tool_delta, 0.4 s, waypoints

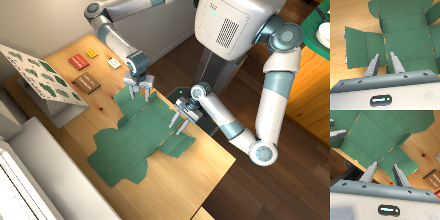R -50 853 514, 1 100 -1, -98 1 18, 60. L 133 916 374, -32 89 -32, -72 -1 69, 40. Base. Camera 983, 8 88 46, 100 -9 0

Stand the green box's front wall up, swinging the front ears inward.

R501497502498500497510 L496501504502503500497 B500500500
